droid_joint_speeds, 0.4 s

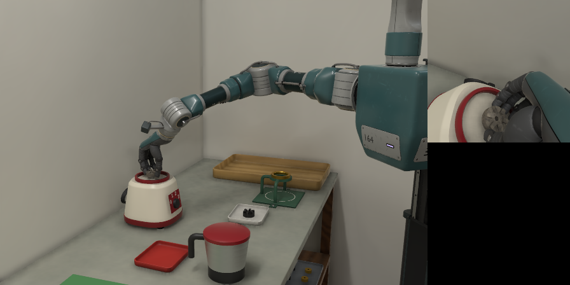R joints 96 73 -111 90 -127 70 -93, 545 -502 157, -2 -1 -100, 52 -85 -1, 30, tips 15 24 124, 21 70 126, 4 68 125, -13 62 121, -28 64 109. Torso joints 735. Base. Camera 762 862 579, -29 -93 -23, -96 29 0

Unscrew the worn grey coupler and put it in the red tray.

[-0.04, 0.31, 0.08, -0.08, 0.68, -1.00, -2.05, 0.84, 0.000, 0.000, 0.000, 0.000, 0.000, 0.000, 0.000, 0.000, 0.000, 0.000, 0.000, 0.000, 0.000, 0.000, 0.000, 0.000, 0.000, 0.000, 0.000]
